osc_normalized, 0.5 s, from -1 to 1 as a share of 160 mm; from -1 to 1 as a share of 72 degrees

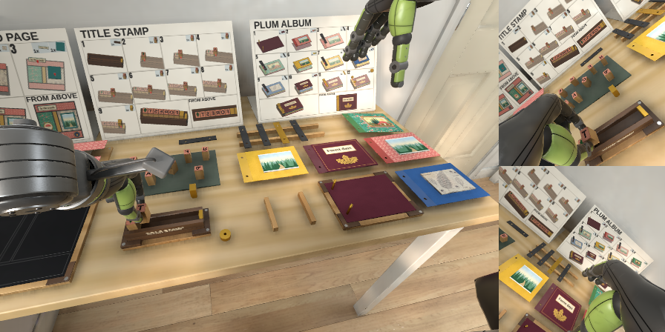R 420 -327 278, 0 0 -100, 100 0 0, 96, tips 15 -12 123, 21 106 124, 4 106 125, -13 107 122, -28 104 102. L 395 92 82, 0 0 -100, -100 9 0, 6, tips 15 -32 124, 16 -61 125, 7 -45 63, -10 -42 56, -22 -42 51. Base. Camera 101 -25 416, 70 -21 -68, -28 -96 0

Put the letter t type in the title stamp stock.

[0.000, 0.000, 0.000, 0.000, 0.000, 0.000, -1.00, 0.000, 0.000, 0.000, 0.000, 0.000, 0.000, 0.000, 0.000, 0.000, 0.000, 0.000, 0.000, 0.000, 0.000, 0.000, 0.018, 0.040, -0.059, -0.018, -0.024, 0.007, 1.00, 0.000, 0.000, 0.000, 0.000, 0.000, 0.000, 0.000, 0.000, 0.000, 0.000, 0.000, 0.000, 0.000, 0.000, 0.000, 0.000, 0.000, 0.000]
